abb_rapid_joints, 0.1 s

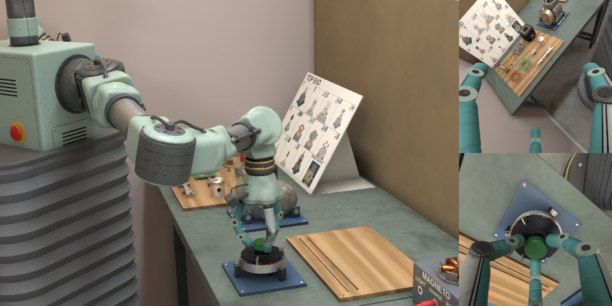R joints 105 125 -112 129 -136 105 98, 143 -532 80, 0 0 -100, 58 82 0, 37, tips 0 -27 147, 23 13 146, -23 13 147. L joints 41 54 -4 131 -113 110 -131, 397 212 307, 30 -69 -66, -92 -40 0, 142, tips 0 82 147, 71 -41 147, -71 -41 147. Torso joints 371. Base. Camera -1007 -1310 669, 77 57 -28, 59 -81 -4
T_ROB_R: MoveAbsJ [104.6,125.0,-112.4,129.2,-136.5,105.5,97.9], vmax, fine, tool0;
T_ROB_R: g_MoveTo 37.0;
T_ROB_R: Set_thumb [0.0,-26.7,146.5];
T_ROB_R: Set_index [23.2,13.0,146.1];
T_ROB_R: Set_middle [-22.8,13.0,146.5];
T_ROB_L: MoveAbsJ [40.9,54.4,-3.5,130.6,-113.3,110.0,-130.9], vmax, fine, tool0;
T_ROB_L: g_MoveTo 142.1;
T_ROB_L: Set_thumb [0.0,82.0,146.6];
T_ROB_L: Set_index [71.1,-41.1,146.5];
T_ROB_L: Set_middle [-71.1,-41.0,146.5];
Set_torso [370.8];
Set_base [0.0,0.0,0.0];

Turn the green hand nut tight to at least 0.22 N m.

T_ROB_R: MoveAbsJ [95.9,123.2,-109.5,129.1,-131.2,96.8,63.6], vmax, fine, tool0;
T_ROB_R: g_MoveTo 39.6;
T_ROB_R: Set_thumb [0.0,-27.4,146.5];
T_ROB_R: Set_index [24.2,13.4,146.1];
T_ROB_R: Set_middle [-24.8,14.0,146.5];
T_ROB_L: MoveAbsJ [40.8,54.4,-3.5,130.6,-113.3,110.0,-130.9], vmax, fine, tool0;
Set_base [0.1,0.1,0.0];
